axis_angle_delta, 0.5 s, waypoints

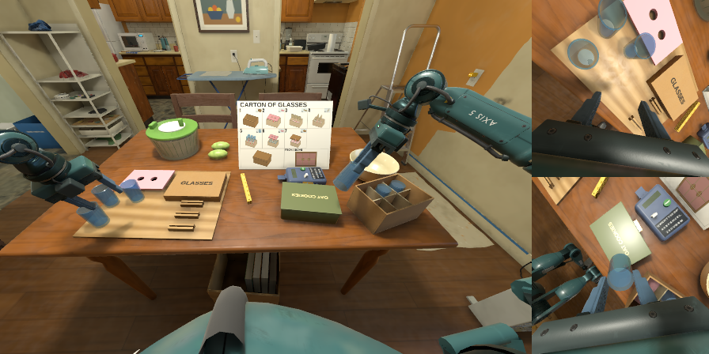R 466 -334 977, 6 35 -94, 82 -55 -15, 43. L 529 379 904, 27 -16 -95, 46 -84 27, 66. Base. Head -9 40. Camera 113 -14 1267, 76 -12 -64, -16 -99 0

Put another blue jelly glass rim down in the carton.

right position: 0.6 -8.7 -1.9; rotation: -0.98 0.17 0.01 20.4; gripper: 3.4
left position: 1.8 8.6 -2.0; rotation: 0.97 -0.24 -0.05 20.7
base: 0.0 0.0 0.0
